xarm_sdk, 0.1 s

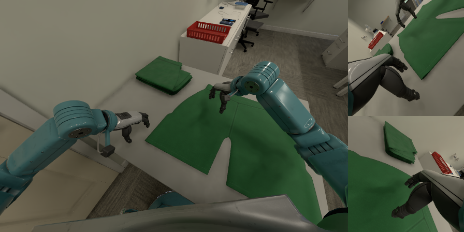R 519 -237 76, -4 -1 -100, 99 16 -4, 80, tips 15 0 125, 21 95 126, 4 96 125. L 411 113 64, 0 0 -100, -72 70 0, 75, tips 15 -4 125, 21 -92 126, 4 -95 125. Base. Head -6 54. Camera 182 -7 475, 58 -6 -81, -10 -100 0
right.set_servo_cartesian([519.3, -237.2, 75.8, -177.4, 0.0, 99.2])
right.set_gripper_position(710)
right.move_thumb(15.3, -0.1, 125.0)
right.move_index(21.1, 94.7, 126.1)
right.move_middle(4.2, 95.5, 125.2)
left.set_servo_cartesian([411.1, 113.1, 63.5, 179.9, 0.3, -134.2])
left.set_gripper_position(667)
left.move_thumb(15.5, -3.5, 125.4)
left.move_index(21.0, -92.5, 126.0)
left.move_middle(4.2, -95.2, 125.2)
base.move(0.0, 0.0, 0.0)
head.move(-5.7, 54.3)

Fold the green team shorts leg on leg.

right.set_servo_cartesian([538.1, -241.0, 73.8, -178.0, -0.3, 101.2])
right.set_gripper_position(694)
right.move_thumb(15.3, 1.9, 124.0)
right.move_index(21.1, 92.6, 125.1)
right.move_middle(4.2, 91.5, 125.2)
left.set_servo_cartesian([410.6, 108.0, 62.5, 180.2, -0.1, -142.7])
left.set_gripper_position(634)
left.move_thumb(15.5, -7.5, 125.4)
left.move_index(21.0, -89.5, 126.0)
left.move_middle(4.3, -92.2, 125.2)
base.move(0.0, 0.3, 0.0)
